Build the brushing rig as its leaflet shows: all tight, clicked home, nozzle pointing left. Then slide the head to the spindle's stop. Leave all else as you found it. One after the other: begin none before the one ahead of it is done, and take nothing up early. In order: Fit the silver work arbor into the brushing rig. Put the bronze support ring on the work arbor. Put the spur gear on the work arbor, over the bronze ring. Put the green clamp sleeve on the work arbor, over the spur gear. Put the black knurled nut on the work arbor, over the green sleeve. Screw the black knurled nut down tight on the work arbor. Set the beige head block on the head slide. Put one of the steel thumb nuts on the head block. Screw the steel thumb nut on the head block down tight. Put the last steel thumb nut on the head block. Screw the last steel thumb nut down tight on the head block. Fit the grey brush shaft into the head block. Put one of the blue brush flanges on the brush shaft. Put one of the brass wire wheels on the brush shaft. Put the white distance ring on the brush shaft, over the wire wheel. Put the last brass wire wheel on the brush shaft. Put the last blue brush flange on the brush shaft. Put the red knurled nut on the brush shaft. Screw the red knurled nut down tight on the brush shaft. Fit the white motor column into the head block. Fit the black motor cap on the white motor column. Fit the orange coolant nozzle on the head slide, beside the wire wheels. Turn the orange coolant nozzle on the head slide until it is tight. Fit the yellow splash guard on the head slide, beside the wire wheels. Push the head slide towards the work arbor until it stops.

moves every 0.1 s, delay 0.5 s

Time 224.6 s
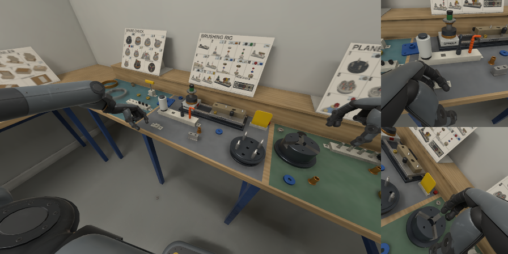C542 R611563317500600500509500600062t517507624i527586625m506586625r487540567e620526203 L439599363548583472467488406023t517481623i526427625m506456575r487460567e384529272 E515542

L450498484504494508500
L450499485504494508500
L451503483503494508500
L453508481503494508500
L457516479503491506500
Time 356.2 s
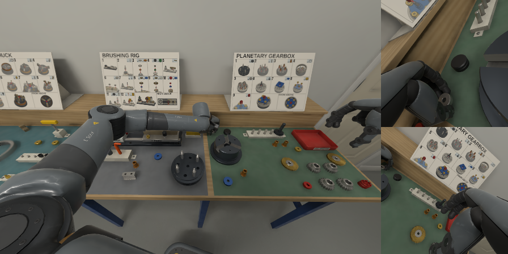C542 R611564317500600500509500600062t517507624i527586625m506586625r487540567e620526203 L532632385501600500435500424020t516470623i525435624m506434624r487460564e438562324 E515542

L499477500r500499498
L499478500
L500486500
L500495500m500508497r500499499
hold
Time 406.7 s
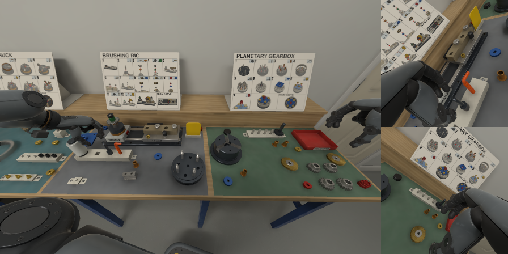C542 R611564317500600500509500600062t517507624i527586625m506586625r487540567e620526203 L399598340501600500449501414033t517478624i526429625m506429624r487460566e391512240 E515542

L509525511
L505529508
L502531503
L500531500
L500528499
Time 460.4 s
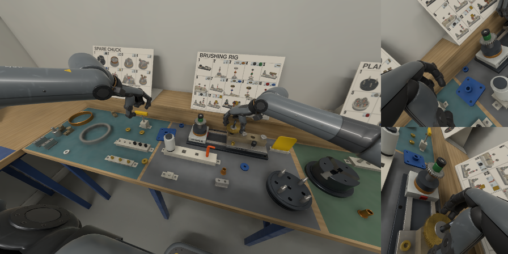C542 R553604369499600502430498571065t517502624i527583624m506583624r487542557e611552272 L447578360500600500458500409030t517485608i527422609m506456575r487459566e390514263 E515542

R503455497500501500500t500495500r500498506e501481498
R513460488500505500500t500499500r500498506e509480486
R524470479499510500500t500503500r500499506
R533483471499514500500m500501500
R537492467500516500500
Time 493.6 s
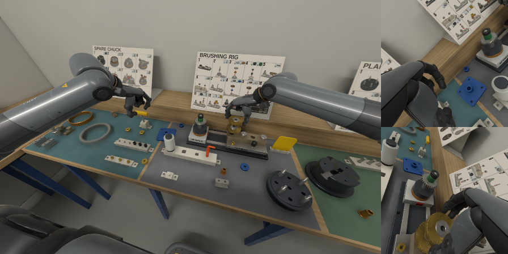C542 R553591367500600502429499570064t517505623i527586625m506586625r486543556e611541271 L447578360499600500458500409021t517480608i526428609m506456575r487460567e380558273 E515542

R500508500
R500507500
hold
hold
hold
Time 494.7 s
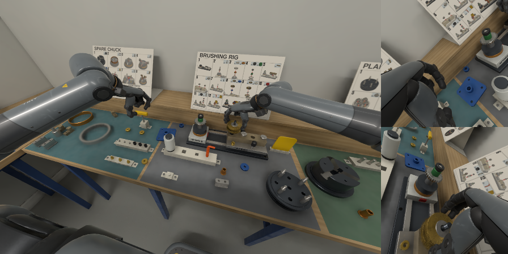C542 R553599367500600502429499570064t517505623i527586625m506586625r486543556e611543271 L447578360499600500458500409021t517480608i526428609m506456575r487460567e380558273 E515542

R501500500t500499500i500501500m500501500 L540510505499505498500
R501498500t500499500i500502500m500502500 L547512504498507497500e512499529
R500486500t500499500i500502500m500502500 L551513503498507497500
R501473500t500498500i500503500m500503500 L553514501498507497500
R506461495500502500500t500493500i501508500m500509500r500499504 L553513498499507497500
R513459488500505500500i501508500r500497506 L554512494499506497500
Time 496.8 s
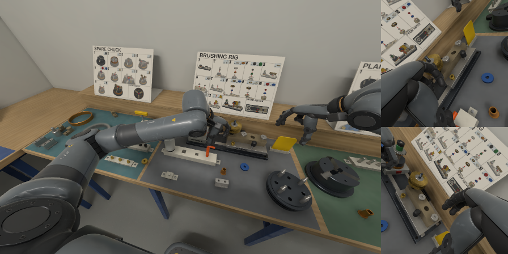C542 R594579332500600501482499598085t516496623i528597625m506597624r487540567e625529221 L531601340508599486427496432029t517484608i527423609m506456575r487460567e423579315 E515542

R503499498 L509528497
L502517500
hold
hold
hold
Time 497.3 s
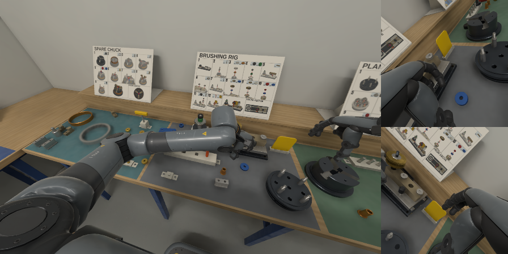C542 R610578317500600501507499600085t516496623i528597625m506597624r487540567e620527203 L555612329509598480419495441029t517484608i527423609m506456575r487460567e442585317 E515542

L506511502
L513522504
L514529504e511506497
L511528503
L505523501
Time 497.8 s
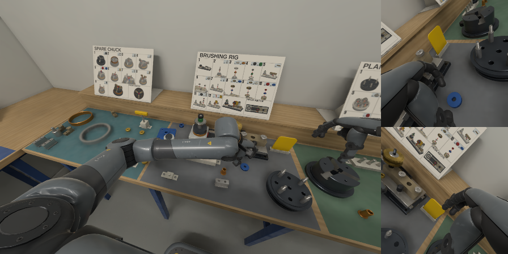C542 R612578317500600500508500600085t516496623i528597625m506597624r487540567e620527202 L558619328510598480419496442029t517484608i527423609m506456575r487460567e444589315 E515542

L501517499
L499513500
L500510500
L500506500
L500504500
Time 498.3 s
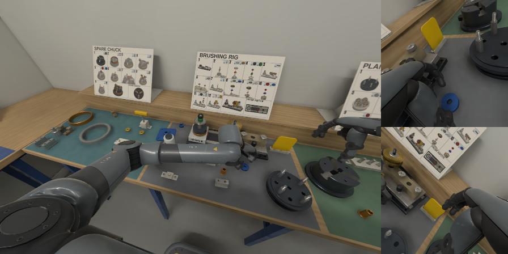C542 R611578317500600500508500600085t516496623i528597625m506597624r487540567e620527202 L563630330509598480419496442029t517484608i527423609m506456575r487460567e448591314 E515542

hold
Lt500501500i500499501
hold
L499502500i500498501
L499500500t500497500i500502501
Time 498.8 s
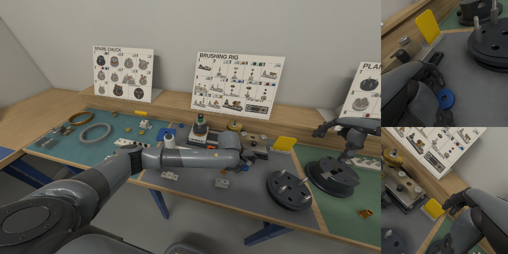C542 R612578317500600500508500600085t516496623i528597625m506597624r487540567e620527202 L563636330510598480419497442028t517484608i527423608m506456575r487460567e448594313 E515542

Lt500495500i500504501
L500500500i500505500
Lt500496500i500505500
Lt500497500i500505500
Li500502500
Lt500499499i500503499m500500499r500500499
Lt501494498i500507497m500500497r500500497
Lt501490497i499511495
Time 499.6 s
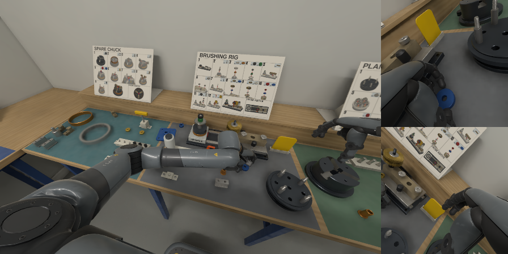C542 R611578317500600500508500600085t516496623i528597625m506597624r487540567e620527202 L563636330510598480419496442024t517482608i526426609m506456575r487460567e448594313 E515542

Lm500500497r500500497
Lt501489497i499511496m500500497r500500497
Lm500500497r500500497
L500499500m500500497r500500497
L500495500i499512496m500500497r500500497
L499489500
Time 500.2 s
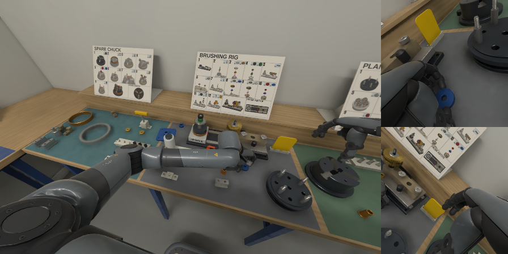C542 R612578317500600500508500600085t516496623i528597625m506597624r487540567e620527202 L563636330510598480419496442019t517479607i526430608m506456572r487460564e448593313 E515542

L499483500m500500497r500499498
L500479500
L500477500
L500478500m500499498r500499499
L500486500
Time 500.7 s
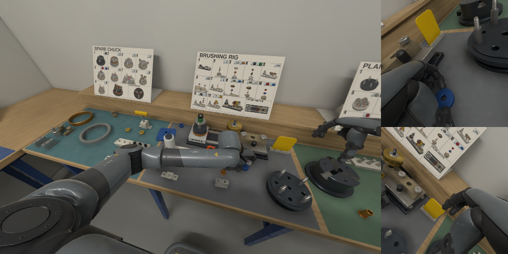C542 R612578317500600500508500600085t516496623i528597625m506597624r487540567e620527202 L563635329510598480419496442018t516478607i526430609m506456568r487460560e448593313 E515542

L500495500
hold
hold
L499488504
L497475511500502500500
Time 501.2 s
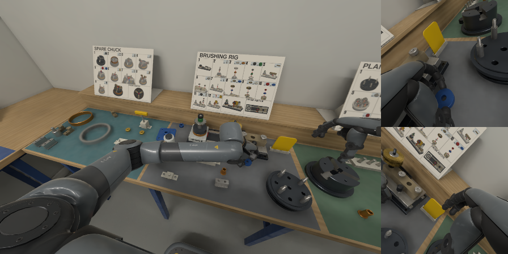C542 R612578317500600500508500600085t516496623i528597625m506597624r487540567e620527202 L563625330510598480419496442018t516478607i526430609m506456565r487458558e449590315 E515542

L495467521500510500500
L493465530500519501500
L491463537500522501500
L491463539500522500500
L491465538500521500500
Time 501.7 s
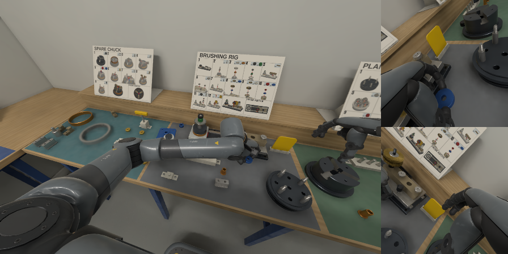C542 R612578317500600500508500600085t516496623i528597625m506597624r487540567e620527202 L563622330510598480419496442019t516478607i526430609m506455564r487458557e449588316 E515542

L491465538501521500500
L491467538501522500500t503490497i499512495r500499499
L491471536501522500500
L493485527501516500500
L495499519501508500500
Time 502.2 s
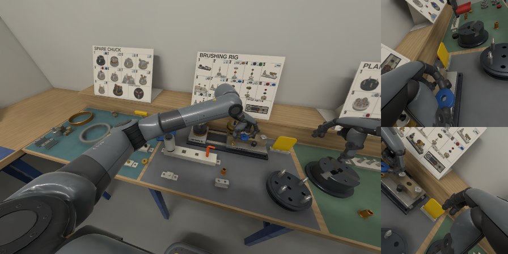C542 R611578317500600500508500600085t516496623i528597625m506597624r487540567e620527202 L558601349502598478404496473019t516478607i526430609m506455564r487458557e451574322 E515542

L497504510
hold
L499500501
hold
L500501500500500501500
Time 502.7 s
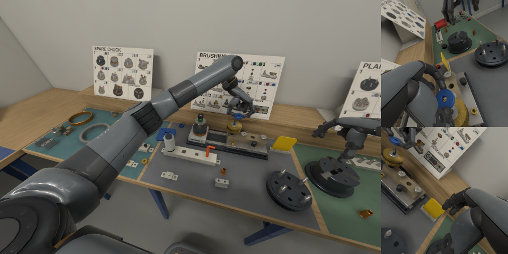C542 R611578317500600500508500600085t516496623i528597625m506597624r487540567e620527202 L554589366495598480400496507019t517478608i526430609m506455564r486457556e465559324 E515542

L500507499503500503500
L499513498506500505500
L499514498504500504500
L500511499
L500509500
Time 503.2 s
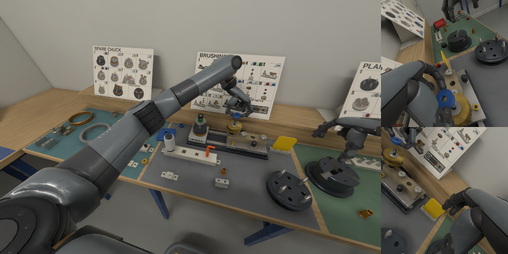C542 R612578317500600500508500600085t516496623i528597625m506597624r487540567e620527202 L553589368494598480400496508019t517478608i526430609m506455564r486457556e468558323 E515542

L500508500501500500500
hold
L499502500
L499500500
hold
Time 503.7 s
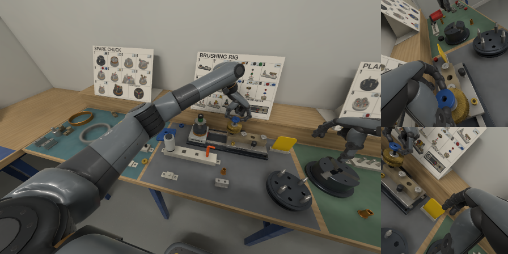C542 R612578317500600500508500600085t516496623i528597625m506597624r487540567e620527202 L553595367489598485401490507019t517478608i526430609m506455564r486457556e467560323 E515542

L500500500
L500505500
L500510500
L499511500
L499508501
L500504500
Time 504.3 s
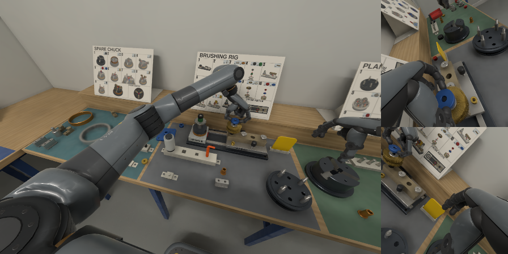C542 R611578317500600500508500600085t516496623i528597625m506597624r487540567e620527202 L553597367489598486401490507019t517478608i526430609m506455564r486457556e466561323 E515542

hold
hold
Lt502493498i499508497
R501501499500501500500t501504500i500498500m500497500 Lt502496499i500505498
R510503494500502500500t501510500i499492500m500491500 Lt501499500i500502500
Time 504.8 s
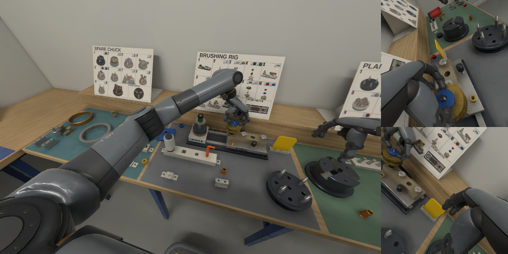C542 R611578317500600500508500600085t516496623i528597625m506597624r487540567e620527202 L553601367489598486401490507019t517478608i526430609m506455564r486457556e466563323 E515542

R522506489500504500500t500513500i499489500m500488500 Lt500501500i500499500
R533509483500506500500t500513500i499489500m500488500 L500500500
R539512478500508500500t500513500i499489500m500488500e491500479 L500498500t499502500i500498500
R542512475500509500500t500511500i499489500m500488500e491501480 L499486500t499503500i500497500
R542512474500510500500t500502500i500499500m500499500 L497472500500499500500t500506500i501494500m500500502r500501502
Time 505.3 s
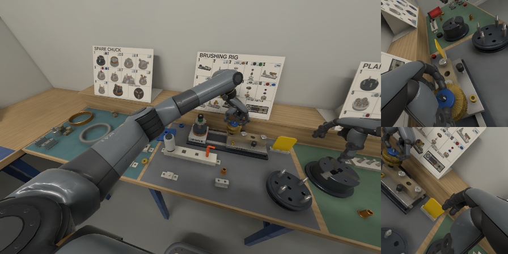C542 R612578316500600500509500600081t517498623i528595625m506596624r487540567e620527202 L553601367489598486401490507019t517478608i526430609m506455564r486457556e467563323 E515542

R542513472500509500500t500508499i500497499m500497499r500500498 L484465499501495500500i500494500m500501505r500501505e479488506
R541513470500508499500t500501500i500496500m500498500r500500501 L469467497501490500500m500502507r500501505e458495507
R538513469500507499500t500502500i500497500m500497500r500501500 L455478497502486500500i500499500m500501507r500501505e444504504
R536512468499508500500t501509499i499493499m500494499r500501498 L447490497502484500500m500500506r500501505e437509498
R536513468499509500500t500501500i500499500m500499500r500500501 L444496496502482500500r500501504
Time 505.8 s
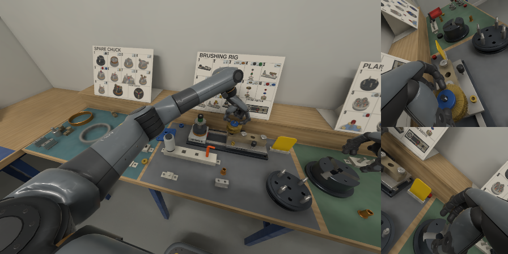C542 R631584305500600500522500598043t517517623i526578625m506576625r487540567e616526193 L553598367489598486401490507023t517481608i526427609m506455564r486457556e466562323 E515542

R538514468500509499500t500506499i500496499m500497499r500500499 L445496495502482500500r500501503
R539514469500509499500t499495501i500502501m500502501r500499502 L445495495502482500500m500500501
R540513469500509500500 L445496495502482500500
R540513471500508500500r500500501 L445496496502482500500r500500501
R541513471500508499500t500498500 L444496496502482500500
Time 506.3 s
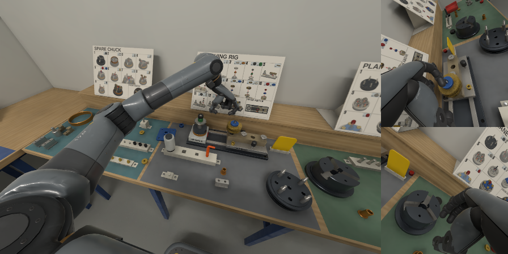C542 R653591289499600500537500593033t517524623i526573624m506573624r487541565e611525186 L533585366492599488402490484029t517485608i527422609m506457573r487459564e444561325 E515542

R540513471500509499500 L445496496502483500500
R540513471499509500500 L445496496502483501500
R541513471499509500500 L444496496502482500500e458479459
R541513472500509499500e510508509 L445496496502482500500e461472455
R540516472500509499500 L444496496503482500500
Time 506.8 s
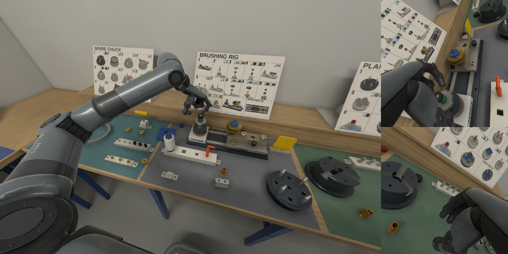C542 R675598273499600500551500586038t516520624i526574625m506574625r487540567e610525184 L503583364497600491413493452029t517485608i527422609m506456575r487460567e413563315 E515542

R536518475500509499500 L447496496502483500500
R524514483500506499500 L459495497501486501500
R512512492 L471498497501490501500
R506511497 L476499498501492501500e518422463
R505511497 L477498498501493501500
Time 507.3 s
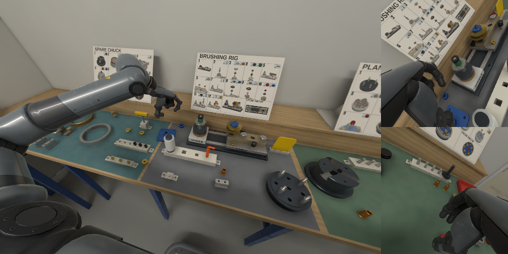C542 R697606257499600500565500576038t516519623i526574625m506574625r487540567e614527188 L473581362500600496433497426029t517485608i527422609m506456575r487460567e390553294 E515542

R503508498 L476496499501492500500
L477498498501493499500
L485499499501496500500
L494500500
hold
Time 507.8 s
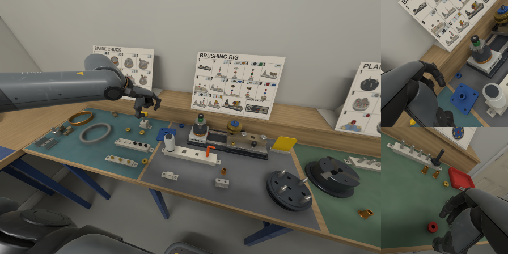C542 R706613251500600500570500571038t516519623i526574625m506574625r487540567e618530194 L454579361499600499451498413029t517485608i527423609m506456575r487460567e387522270 E515542

R501500500
hold
hold
R504507505
R509515510
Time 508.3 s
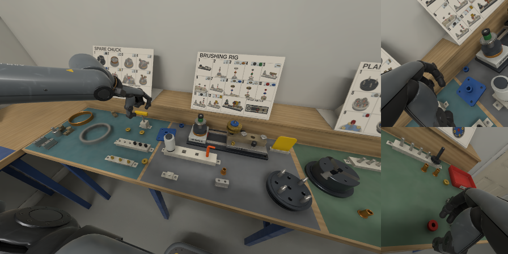C542 R706614251500600500570500572038t516519623i526574625m506574625r487540567e619530195 L447578360500600500458500409029t517485608i527423609m506456575r487460567e392510262 E515542

R512521513
R513523512
R509521508
R504518503
R501514500
